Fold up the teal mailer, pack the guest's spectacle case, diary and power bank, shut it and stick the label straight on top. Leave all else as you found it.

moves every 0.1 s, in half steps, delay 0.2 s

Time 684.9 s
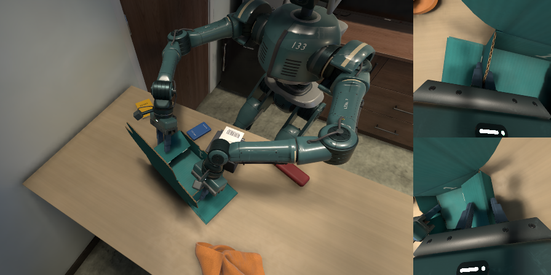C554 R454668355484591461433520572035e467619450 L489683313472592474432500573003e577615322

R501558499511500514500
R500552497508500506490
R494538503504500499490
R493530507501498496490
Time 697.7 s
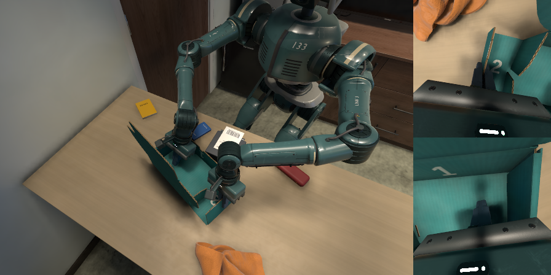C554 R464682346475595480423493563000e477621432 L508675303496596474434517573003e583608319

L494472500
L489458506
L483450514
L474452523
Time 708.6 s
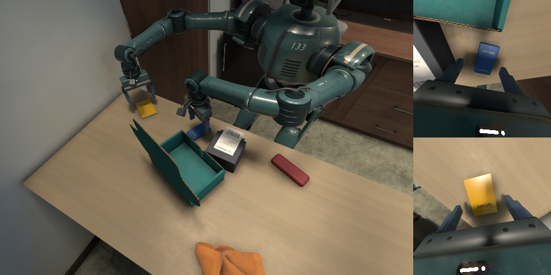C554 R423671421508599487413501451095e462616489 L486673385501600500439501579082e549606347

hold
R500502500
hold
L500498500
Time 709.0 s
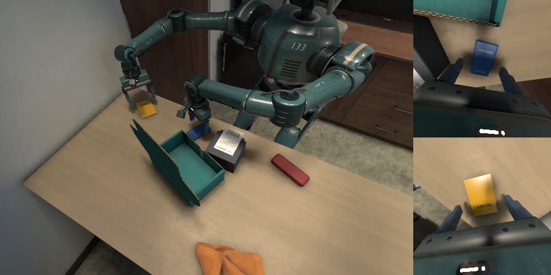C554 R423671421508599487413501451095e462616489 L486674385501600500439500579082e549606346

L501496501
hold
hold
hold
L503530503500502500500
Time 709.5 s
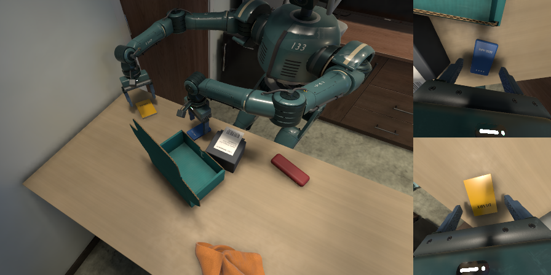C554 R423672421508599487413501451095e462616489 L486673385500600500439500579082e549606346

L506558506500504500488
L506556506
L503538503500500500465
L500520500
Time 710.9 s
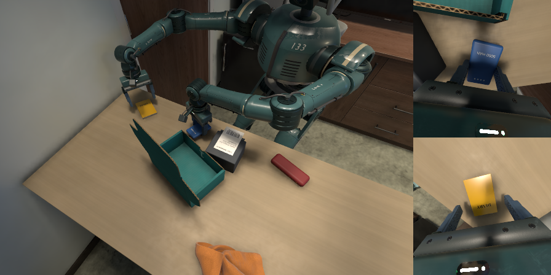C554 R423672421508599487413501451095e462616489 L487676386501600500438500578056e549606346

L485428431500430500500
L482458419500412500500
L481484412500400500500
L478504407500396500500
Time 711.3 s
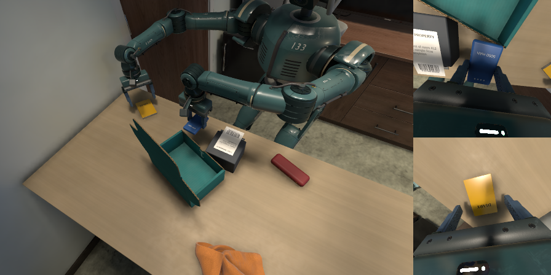C554 R423672421508599487413501451095e462616489 L484657372500600500409500542056e553598343

L476512402500394500500
L476522402499394499500
L479524411497404500500
L488516445499440501500
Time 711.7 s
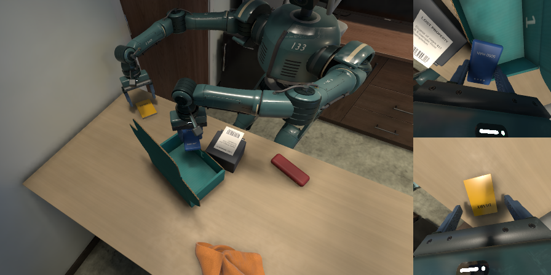C554 R423672421508599487413501451095e462616489 L479658351501600501407501464056e553600342

L496506482
hold
hold
hold
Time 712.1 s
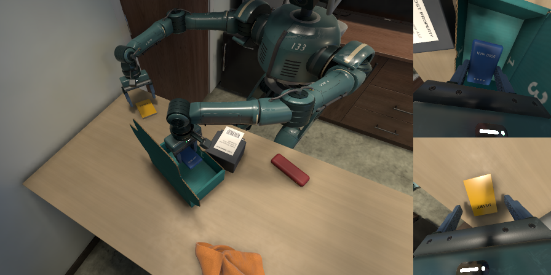C554 R423672421508599487413501451095e462616489 L477661341500600501426501433056e552602343

R504528499 L500538500
R507556496500500500488 L500578500
R507556496 L500598500
R504536496500500500470 L500588500
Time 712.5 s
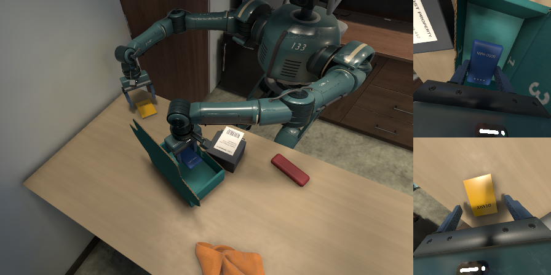C554 R423676421508599487413501451095e462618489 L477667342500600501426501433056e552606343

R503516497 L501562501
L500534500500500500515
R500502500 L500512500
L500504500
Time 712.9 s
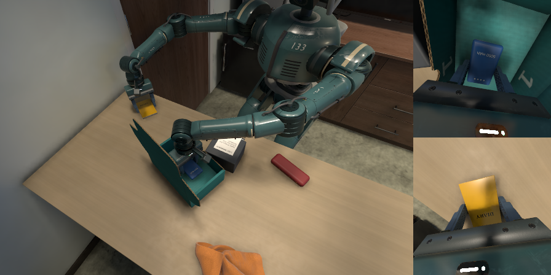C554 R424682420508599487413501451069e462620489 L477683342500600501426501433056e551614343

hold
R500496500 L500500500
R500472500 L500496500
R503444494 L500488500
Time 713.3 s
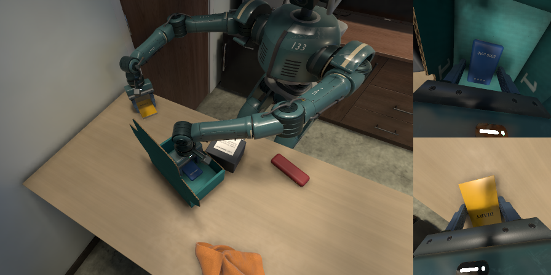C554 R424682420508599487413501451069e462620488 L477684342500600501426501433071e551614343

R524430462500496500500 L500456500
R547430428500492500500 L500424500
R558430411500492500500 L500408500
R557432413500494500500 L508414500500500500507
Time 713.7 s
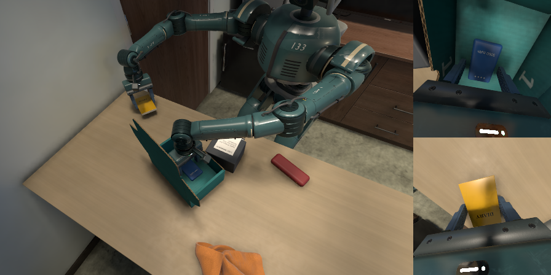C554 R428671414508599487414501450069e461615484 L477677342500600501426501433071e551609343

R554444418500494500500 L541442499
R550458422500492500500 L578472496e572456434
R554470418500492500500 L600484493e591462427
R560482407500492500500 L615484493
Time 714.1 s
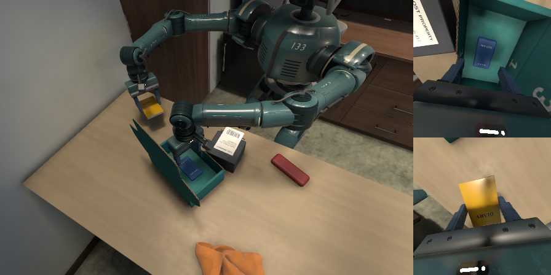C554 R440657396509599488416501445069e462610471 L483662341500600500426500433078e560599335

R565494398500492500500 L623486493
R568502396500492500500 L627492495500500497500
R568510396497490500500 L627496495
R568516396497490500500 L627498495
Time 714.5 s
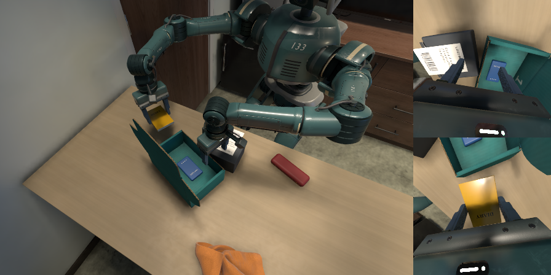C554 R453654375510599489420501440069e466609451 L508658340499600500426500433078e584594321

R568518398500492500500 L627506495501502499500
R568520398500492500500 L627516495
R554518418499494501500 L624526495
R527510459499496501500 L622534495
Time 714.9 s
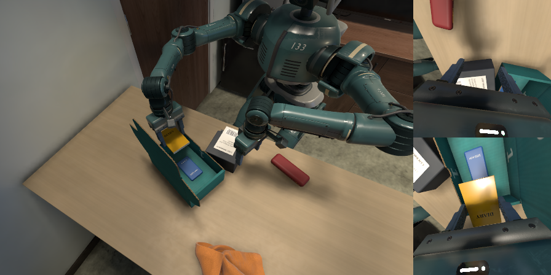C554 R468658352511599490424501435069e480610428 L536658339500600500425500434078e610596315

L619540495
L620542496
L598534496
L550518499
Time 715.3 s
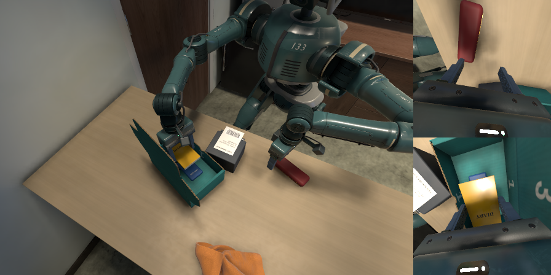C554 R474659344511599489426500433069e484610423 L562665338500600500425500434078e638605318

hold
hold
hold
R500532500 L499520501
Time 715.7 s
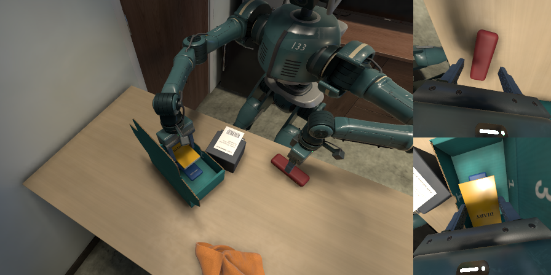C554 R473660344511599489426500433069e484610423 L572669338500600501425501434078e645607320

R500566500 L497542503
R500582500 L496550501e492502494
R500574500 L496548501500500500489
R500554500 L499540501
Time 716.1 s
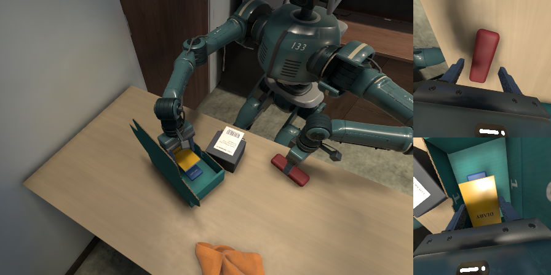C554 R474669344511599489426501433069e484616423 L572675338501600501425501434078e643608319

R500532500500500500516 L500532500500500500469
R501514501 L500518500
L500506500
hold
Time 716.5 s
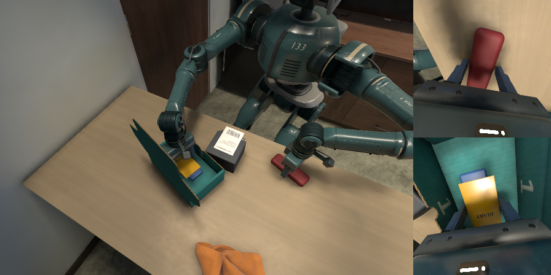C554 R474679344511599489426501433077e485620423 L571683338501600501425501434054e641609319

hold
R499494499
R499486499 L500496500
R501460499 L500472500
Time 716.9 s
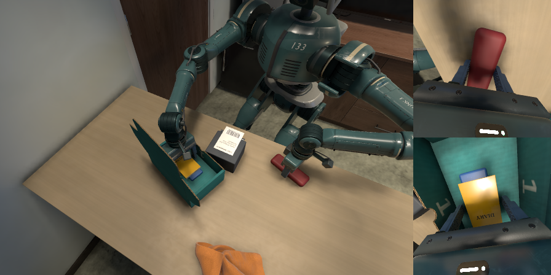C554 R473679344511599489426501433085e485620423 L571683338501600501425501434052e641609319

R500436500 L492444500
R500424500 L455430500
R499424504499504499460 L415430500e414454476
R491420523492518494460 L398432500e395448480
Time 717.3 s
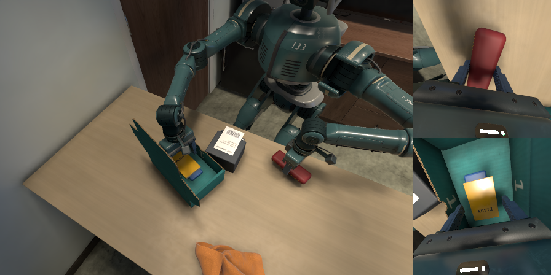C554 R474667344510599489426500433085e484614423 L567673338500600500425501434052e638606318

R483416548483534491460 L398434500e397452490
R479412561480544489460 L394440501e398460497
R479412564480546489460 L387450500e392464505
R476418566477550489460 L380470498
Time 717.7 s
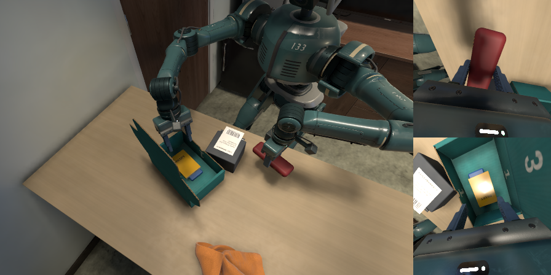C554 R471649353512596476413499451057e472608439 L544659338501600501425501434052e615596315

R471426573473554490460 L376486499
R464442583470560493461 L374498501499498501500
R461456592466566497500 L374506498
R460466596465568501500e495498648 L374512498
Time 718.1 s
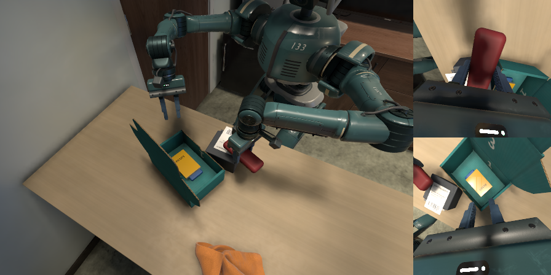C554 R464632369503589454400498491021e462605467 L517655338502600501426502433052e589593319

R459468597465568507500e508502636 L376518497
R460470593469564511500e517504613 L387518497
R463476585473558510500 L398518497
R471480568477546508500 L419516495
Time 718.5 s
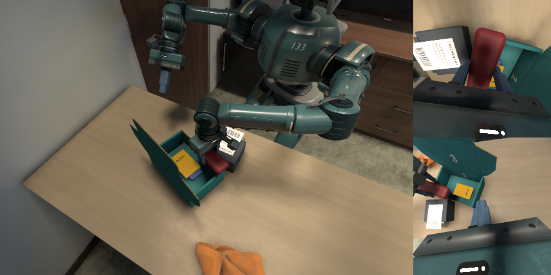C554 R455625390470573438409498541000e463605496 L490658338502600501426502433052e564597332

R484488535 L456508496
R497498508499506501500
hold
hold
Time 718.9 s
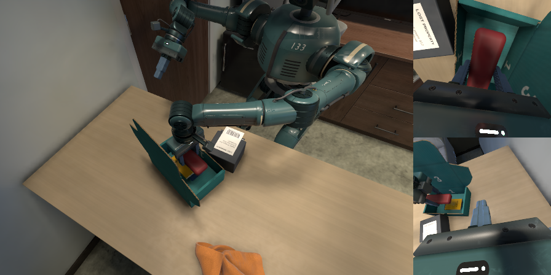C554 R451622399454564438419499559000e466606505 L479660338501600500426501433052e554601341

hold
R473514462509488489540 L499528501
R448528422516476479540 L497558503
R435540406518476479540 L496572501
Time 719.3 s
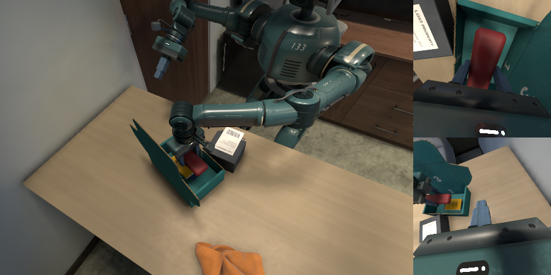C554 R449623396459567439417500556001e465606501 L480662338501600500426500433052e554602341

R434542411514480483538 L497564503
R432548415510484487500 L497544503
R428552419509490492500 L499528501501500501516
R431554425507492496500 L500514500
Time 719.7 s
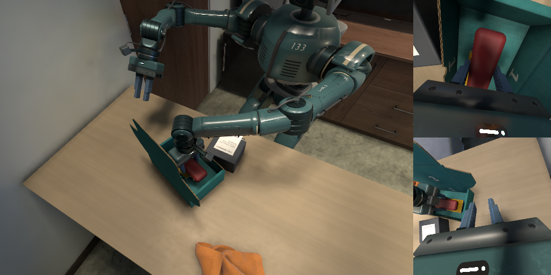C554 R435633376478579442410507543037e461608479 L479675338501600500426501433052e553609341

R435550432504492496500
R454536453503496497500 L500496500
R479516479 L500492500
L500458500
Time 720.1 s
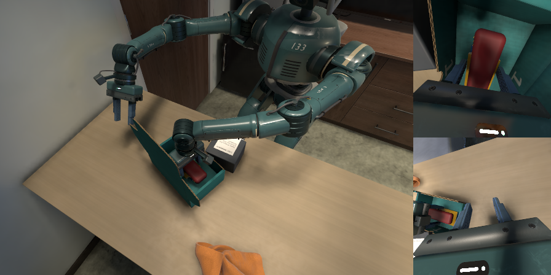C554 R422643362485582445408509539048e464611458 L479677338500600501426501433068e553610341

R499500501500500500500 L500408500500500500480
L521386502496512499500
L555390502490534496500
L575396499486546494500
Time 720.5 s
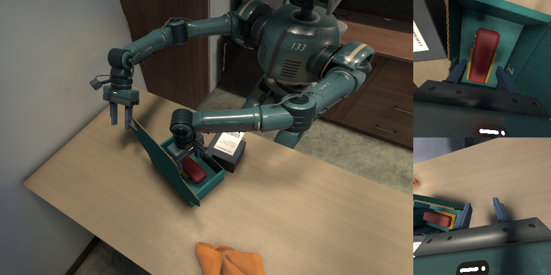C554 R421643362485582445408509538048e464611457 L480661338501600499423500436056e555601340

L578398499484550496500
L575402493484552496500
L572404482483556494500e568438480
L548424446480566500500
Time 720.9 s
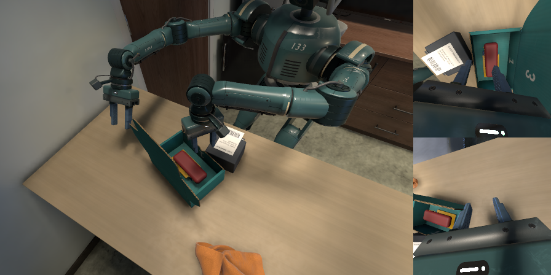C554 R421643362485582445408509539048e464611457 L496638338501599487405497468048e570586331

L516456405479578507500
L491482380479580513500
L478494373480578514500
L475498373479576515500
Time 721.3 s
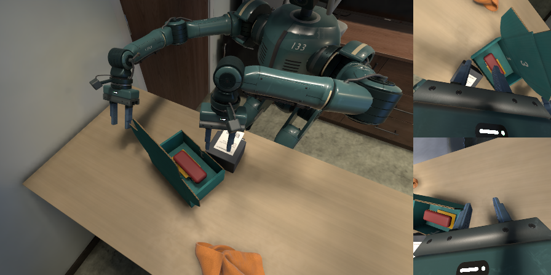C554 R421643362485582445408509539048e464611457 L501626319485596475403491523048e584582325

L475500375479576515500
L476508383479574515500
L478524395480574517500
L481552421483568517500
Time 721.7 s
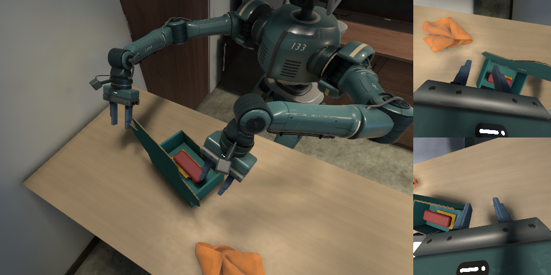C554 R421643362485582445408509539048e464611457 L497627293461589477433489573048e591591319

L487592459490554516500
L493594487496536513500
L497550500
L499510501
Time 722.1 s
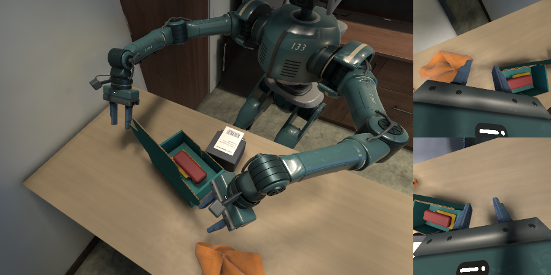C554 R421643362485582445408509539048e464611457 L494643282444582489469491595048e594604316

L499500501500500500500
R500500500
hold
R507498496 L494498508
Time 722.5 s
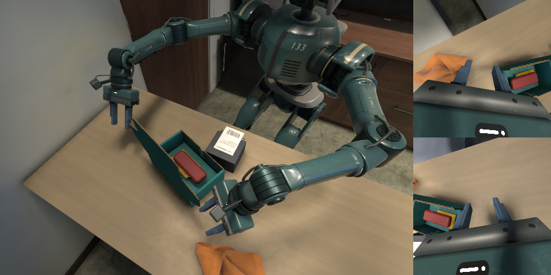C554 R421643362485582445408509539048e464611457 L494645282443582490470491595048e594605316

R521500485 L486498523
R530500482500498500500 L487500530500502500500e499490501
R525500494499494501500 L500500525499506501500
R531500503496488501500 L510502530500510503500
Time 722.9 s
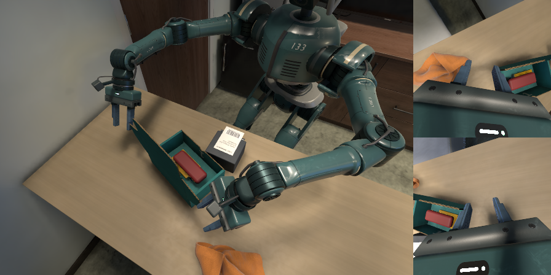C554 R424643360485582445408509539046e464611457 L492644285443582490470491595046e594604316

R541502504493482499500 L511502540503516506500
R548502500490474499500 L504502547503526508500
R552502487487464499500 L496502552501536513500
R545504480486458500511 L487504547501544516512
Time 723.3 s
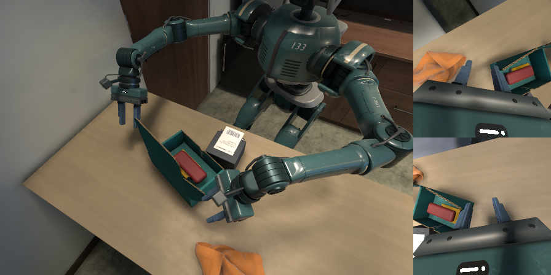C554 R431643362491580440404509526046e463613463 L495644292440580497482491598046e600606314

R528504475483454500500 L477504531503548517500
R520502469482448499520 L470502521503552517521
R519502462482444499500 L465500521504556518500
R523496458477442506506 L460496525503558520506
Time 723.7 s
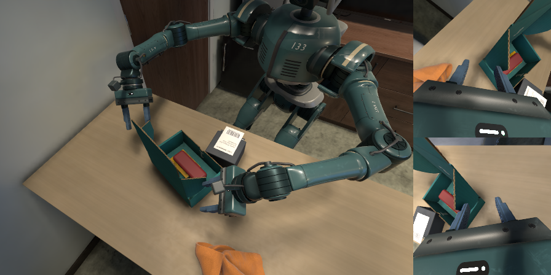C554 R438643357514572432401510491065e464618460 L491645299434572520519490598066e597612315

R528488455466440520500 L456492532498558524500
R534486455459440532489 L457490539491558528488
R538494456457446539500 L462490544480552537500
R538500462465460535479 L469490542477540537475
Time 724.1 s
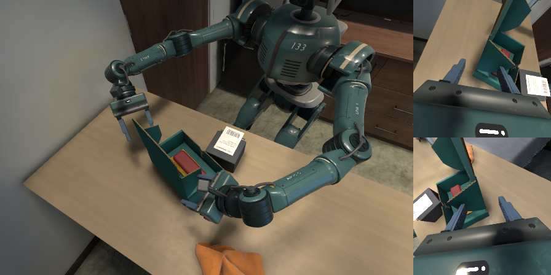C554 R443641348537560429415490448067e469619445 L482644305438562548560498580071e578616321

R535502476486480517500 L480496537490522516500
R531502489503494497480 L490500532503506497479
R528502494511498489500 L498504527507500493500
R524504496513500487490 L501506521503500497481
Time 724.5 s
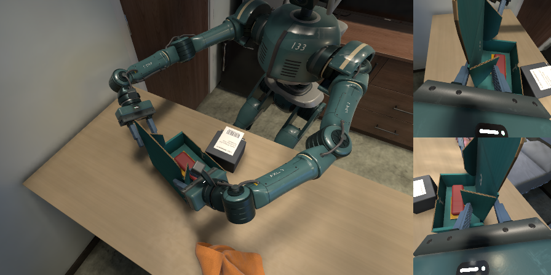C554 R451641342543555429429472435038e471621442 L477643314440557556574513566038e574617324

R518504496507500493490 L499504516494500506500
R510502496501502499471 L497504511489500511490
R504502496497502503500 L496502507489500514490
R503502500493500507500 L500504506489500514485
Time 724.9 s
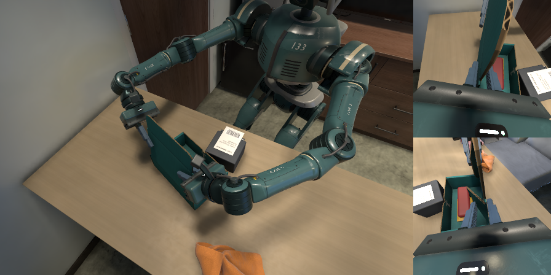C554 R455642341546557432428479434016e472621440 L477643317438557554573517566015e578619321

R508506509486500517500 L510508510483500520500
R515510516474502528500 L517512517474498528500
R523518523466502537500 L525522523466498537500
R527526527460502542500 L530528527462500544500e596536483
